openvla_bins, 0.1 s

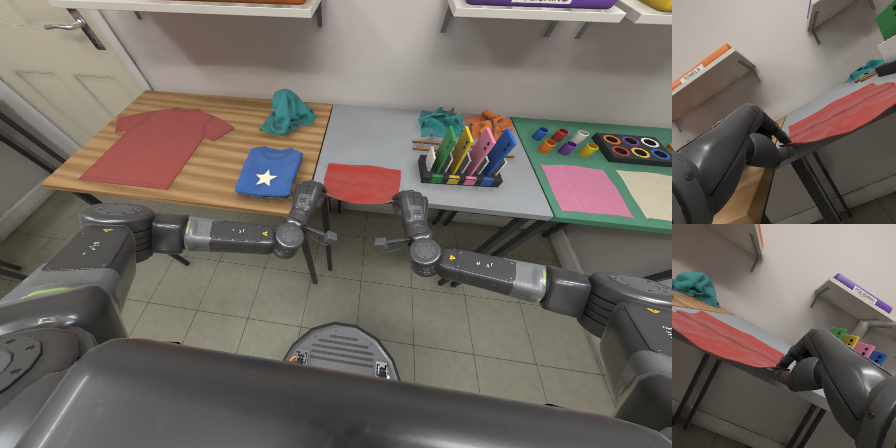R 181 -71 678, -10 -24 97, 9 -97 -23, 0, tips 15 39 125, 18 53 126, 7 45 63, -10 42 57, -22 42 51. L -40 -95 694, 28 -19 94, -9 97 23, 0, tips 16 -39 125, 17 -53 126, 7 -45 63, -10 -43 56, -22 -42 51. Base. Head 8 54. Camera 556, -1 -53 -85

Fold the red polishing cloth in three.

127 130 124 126 128 128 1 128 128 128 128 128 128 128 128 128 128 128 128 128 128 128 127 131 125 126 128 128 0 128 128 128 128 128 128 128 128 128 128 128 128 128 128 128 128 128 128 128 128
